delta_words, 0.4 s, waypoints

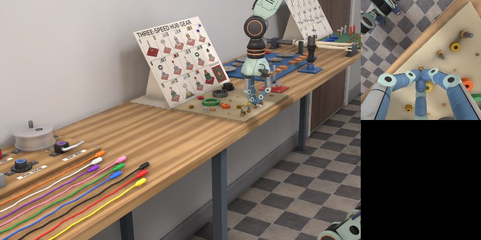R 235 512 1640, 0 100 0, -94 0 33, 1, tips 0 -9 145, 7 4 146, -7 4 146. Base. Camera 551, -1 33 94, 100 4 0

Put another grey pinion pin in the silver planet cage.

R right 1 up 12 close 1t500508495i488493492m511494493
